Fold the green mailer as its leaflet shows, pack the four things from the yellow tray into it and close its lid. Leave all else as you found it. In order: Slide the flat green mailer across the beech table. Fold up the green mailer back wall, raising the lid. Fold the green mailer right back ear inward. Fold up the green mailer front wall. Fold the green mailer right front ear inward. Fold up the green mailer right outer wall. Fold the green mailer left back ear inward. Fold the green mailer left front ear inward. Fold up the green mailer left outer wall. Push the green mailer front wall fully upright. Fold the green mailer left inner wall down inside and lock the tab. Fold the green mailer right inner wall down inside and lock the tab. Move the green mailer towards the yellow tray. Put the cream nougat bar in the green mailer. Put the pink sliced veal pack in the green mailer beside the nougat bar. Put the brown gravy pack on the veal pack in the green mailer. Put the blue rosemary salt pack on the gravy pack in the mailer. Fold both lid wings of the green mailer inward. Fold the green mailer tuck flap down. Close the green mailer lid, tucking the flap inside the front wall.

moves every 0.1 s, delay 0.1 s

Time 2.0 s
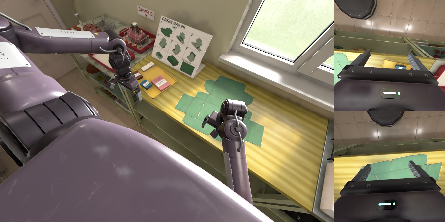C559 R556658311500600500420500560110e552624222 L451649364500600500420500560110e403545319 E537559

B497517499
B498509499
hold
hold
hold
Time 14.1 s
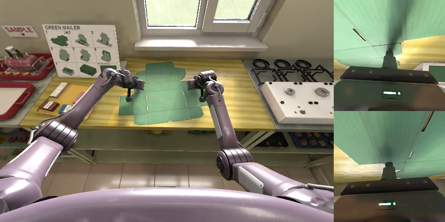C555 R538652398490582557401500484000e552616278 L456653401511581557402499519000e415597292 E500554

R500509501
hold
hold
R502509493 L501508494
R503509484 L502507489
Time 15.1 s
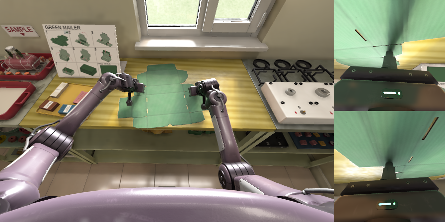C555 R539653388490580559401500484000e554622266 L458653395511581558402499519000e411600287 E500554

R504510464 L505507475
R504510463 L505507475
R504510463 L506507474e493503491
R504510464 L506507474
R504510465 L506507475
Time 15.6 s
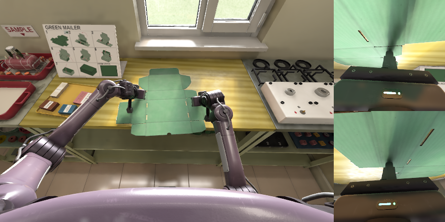C555 R541653371490580559401500484000e554627250 L460653384511581558402500519000e406603280 E500554

R504510468 L505507477
R503510470 L505507479
R503510473 L504507481
R503510477 L504507484
R502510485 L503507489
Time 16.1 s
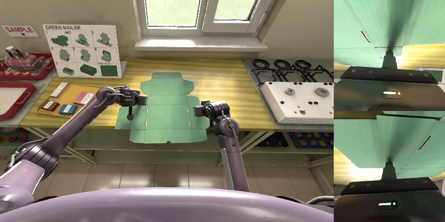C555 R542653357490580559401500484000e554629237 L462653374511581558402500519000e402605275 E500554

hold
hold
hold
R500510492 L500506495
R499510489 L499506493
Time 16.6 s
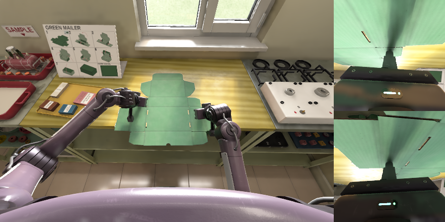C555 R542653355490580559401500484000e554629235 L462653372511581558402500519000e402605274 E500554

R498510485 L499506491
R497510484 L498506490
R497510487
R498510492497500500500
hold
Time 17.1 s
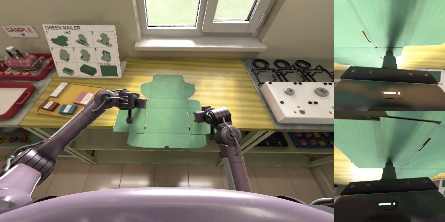C555 R541653350491580559401500484000e556628230 L462653370511581558402500519000e400605273 E500554

hold
R502500502504498502500 L502491494499503500500
R504490508511497505540 L505478490500506500500
R506480514515497507540 L510478481501506500500
R506476514515497508540 L516490469501506500500
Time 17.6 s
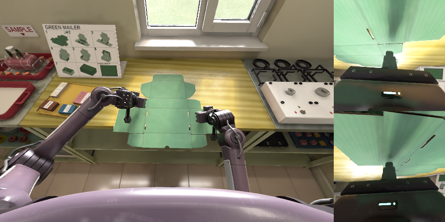C555 R542650353485572567402497481000e551628227 L463647367514581557403500525000e400605272 E500554

R505478514513496511540e484499515 L519496464501506500500
R504481515510496514540e498501525 L519498463501507500500
R504485516505496516540e502501533 L519499463501507499500
R502489515500495517540 L518499464502506499500
R500493513497495517540 L518498464502506499500e491497488
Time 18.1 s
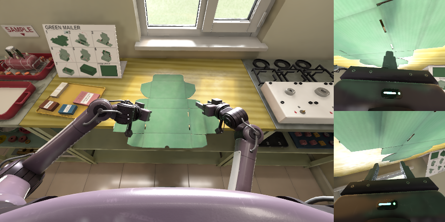C555 R545640362465553577406477473068e544628237 L473646348522579557407500536000e395606265 E500554

R500495511496495517535 L518498464501506500500e492498490
R500496510494495517500e522495532 L518498464501506500500
R500496510493495516500e530495528 L519498463501507499500
R500497510493495516500e532494525 L519499463502507499500
R500497510493495516500e530492523 L519502467502506499500
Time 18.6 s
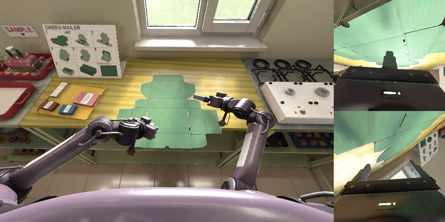C555 R544638368442546568421447469110e553626255 L483645328530578556412500547000e391605257 E500554

R500496510493495516500e529489522 L521512481501504500500
R499496511493496516500e527488522 L521522496500502500500
R500497511493496516500e525487522 L514520502
R500496510493495516500e524484523 L505513501
R500495510494495516500e523481524 L500508499
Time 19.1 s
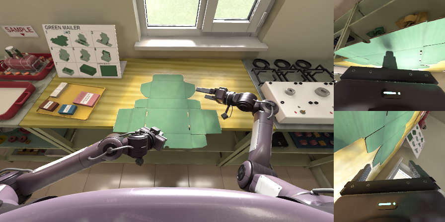C555 R544636374424533557445421472110e568620266 L492652322532577555414499551000e391606256 E500554

R500495510494496516500e521479525 L498508498
R500495510493496516500e519475528 L499510498
R500495510493496515500e520470530 L499510499
R499496507495496512500e517471526
R500498504497498508500e512476520 L499502499
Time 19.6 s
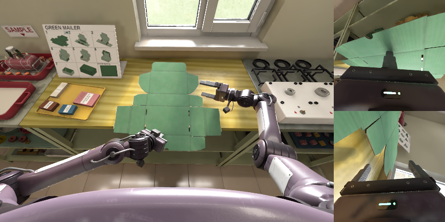C555 R544634381413515547473406480110e579608280 L492657322533577555414500552000e391605257 E500554

R495497502497498506500e508476521
R490496501497496507500e505468525
R499498502498498506500e503463528
R510499502498501502500e501472519
R508498500e501487508
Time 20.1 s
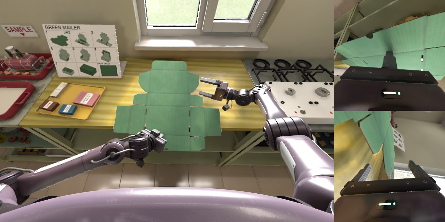C555 R544633383410506543486402483110e584593292 L492657321533577555414500552000e391605257 E500554

R500498497500500500500
R497499496
R497499497
hold
R488499502e496504500
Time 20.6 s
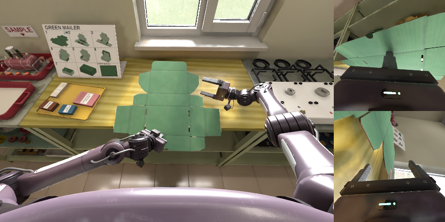C555 R545633383410506543486402484110e584590294 L491657322533577555414500551000e391605257 E500554

R475500508e491507500
R467501512e488506501
R466500513e487503504
R466500513e483498508
R468500514e479491513 L500500500501500500540
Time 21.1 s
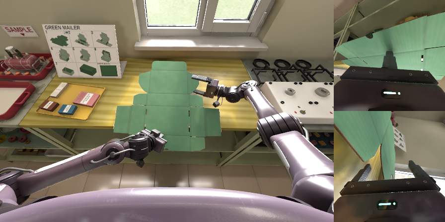C555 R531634390410506543486402484110e580592295 L492657322533577555414500552000e391605257 E500554

R477499509e483492511 L505490506502499499540
R491499502e492497504 L513476514503497498540
Re498499501 L523476524506494497540
L531486533508491496540
L533499536508491496540
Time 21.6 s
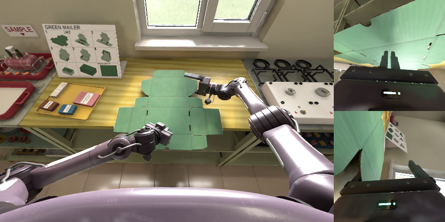C555 R524634394410506543486402484110e574590298 L499649330531572562411499546015e396608261 E500554

R499498497500500500492 L532508533508492497540e535500538
R498494493505498499500 L524516522506495498532e528499528
R498488487513495498482 L514520510503498499500e519502513
R500485484517494498500 L505519502
R500485484518494498479
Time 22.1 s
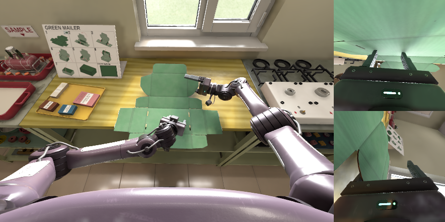C555 R524632391408503539485405471095e575591297 L512653343528562573407500536068e411609277 E500554

R499488485518494497500
R499489486517494496490
R500489485517495496500
R500490484517495495489
R501491484518495495500
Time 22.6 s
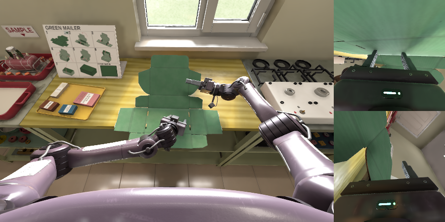C555 R524626383404497529484422440065e582593294 L513653344529561574407500536068e411609278 E500554

R500492484518495495489
R500493484517496496500
R501493484517496496500
R501493482518496495500
R500493480517497494500
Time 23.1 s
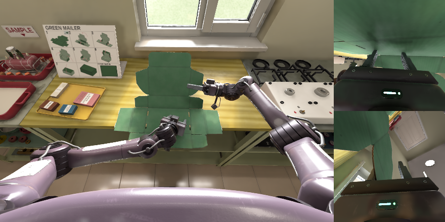C555 R524622375402497520484448416051e589594289 L513653344529561574407500536068e411609278 E500554

R499494479517498493500
R499496479517499492500
R499497478517499493500
R499498478517498493500
R500500479517497493500
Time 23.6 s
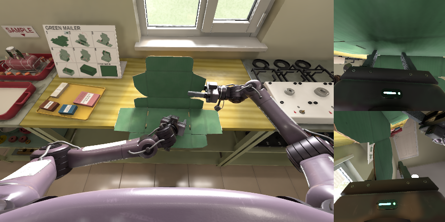C555 R524620363402504517483480404051e599598278 L512653344529561574407500536068e411609279 E500554

R500501479517497493500
R499503478517499493500
R499505478517501494500
R499506478518501494500
R499507479518501494500
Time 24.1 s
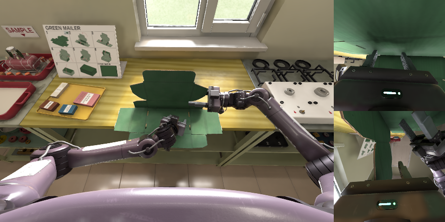C555 R524622352402511518484515402051e607598266 L512653344529561574407500536068e411609279 E500554

R499509480517501494500
R500510481517501494500
R500512481517501493500
R500513482517501493500
R500514483517500493500
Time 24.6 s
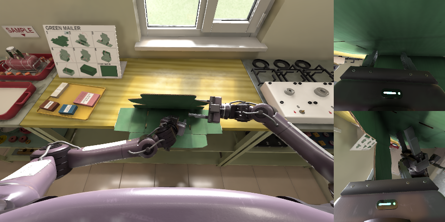C555 R524627341404517524487548413051e613596254 L512653344529561574407500536068e411609279 E500554

R500515484517500493500
R499512488512500495500
hold
hold
hold
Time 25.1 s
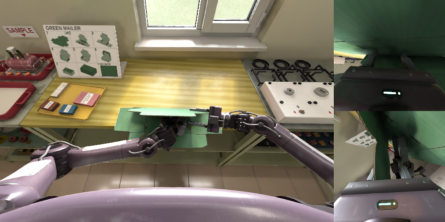C555 R524632336406519528491566425051e616594248 L512653345529561574407500536068e411609279 E500554

hold
hold
R498500501
R497500501
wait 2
R500493506494500502500
R503487511487500505500
